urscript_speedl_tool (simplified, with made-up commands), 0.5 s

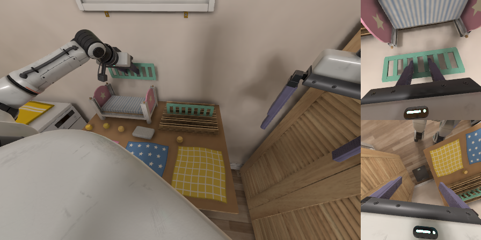R 271 223 165, -1 100 0, -79 -1 62, 128. L -252 268 622, 9 64 76, -99 1 11, 46. Base. Head 38 45. Camera 476, 0 71 70, 100 0 0

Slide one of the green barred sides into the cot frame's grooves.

right: speedl(in_tool([0.000, 0.000, 0.000, 0.00, 0.00, 0.00]), a=5)
right: rq_move(0)
left: speedl(in_tool([0.042, 0.064, 0.034, 0.00, 0.00, 0.00]), a=5)
left: rq_move(182)
set_base([0.000, 0.000, 0.000])
set_head([0.00, 0.00])
